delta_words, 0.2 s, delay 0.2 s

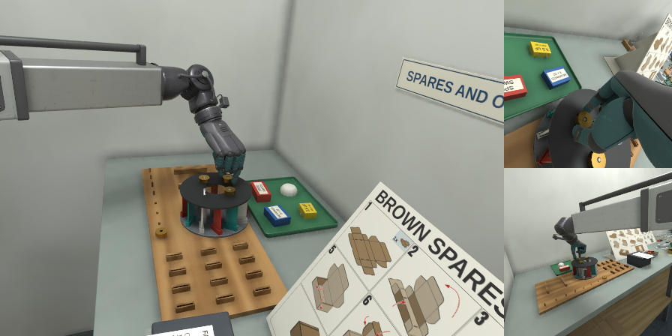R -24 374 722, -1 100 0, 76 1 -65, 6, tips 17 28 122, 16 67 123, 7 32 70, -9 29 66, -17 31 56. Base. Camera 1335, 4 43 90, 100 -9 0

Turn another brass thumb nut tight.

R left 1 ccw 53 open 4t499497499i500503500m500500500r500500499l500500501 B500500500
